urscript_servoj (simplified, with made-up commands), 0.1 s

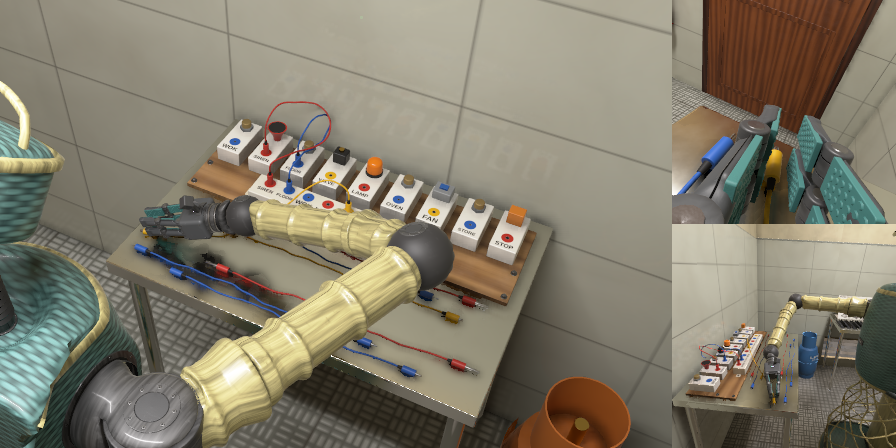R joints 90 24 64 103 4 -23 70, 602 232 896, -25 91 -32, 96 27 0, 18. Torso joints 652. Base. Camera -319 -665 2198, 62 30 -72, 47 -88 4
servoj([1.5647, 0.4122, 1.1179, 1.8054, 0.0738, -0.4014, 1.2136])
rq_move(213)
set_torso([0.652])
set_base([0.000, 0.000, 0.0000])

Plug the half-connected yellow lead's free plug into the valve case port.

servoj([1.5670, 0.4035, 1.1085, 1.7960, 0.0716, -0.4102, 1.2153])
set_base([0.000, 0.000, 0.0002])
